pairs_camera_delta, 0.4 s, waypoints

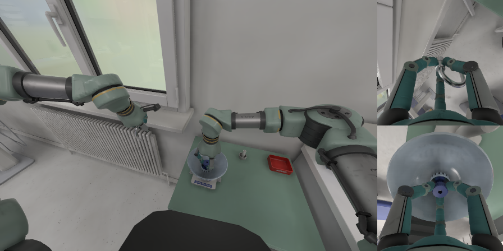R 85 171 578, 0 78 62, 93 22 -29, 25, tips 0 -20 146, 18 11 146, -18 10 146. L -194 -4 534, 2 33 94, 68 68 -25, 14, tips 0 15 146, 13 -7 146, -13 -7 146. Base. Camera 609, 0 -78 -62

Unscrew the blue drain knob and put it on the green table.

R: position x=+0 y=-2 z=-1 rotation rx=-0.1 ry=-45.7 rz=-35.9 grip=-15 thumb thumb_x=+0 thumb_y=+14 thumb_z=-7 index index_x=-15 index_y=-12 index_z=-9 middle middle_x=+18 middle_y=-11 middle_z=-10 | L: position x=+1 y=+1 z=+0 rotation rx=-0.6 ry=+0.3 rz=-0.1 grip=-14 thumb thumb_x=-2 thumb_y=-22 thumb_z=-13 index index_x=-16 index_y=+12 index_z=-10 middle middle_x=+22 middle_y=+16 middle_z=-16 | base forward=+0 left=+1 turn_left=+0.0
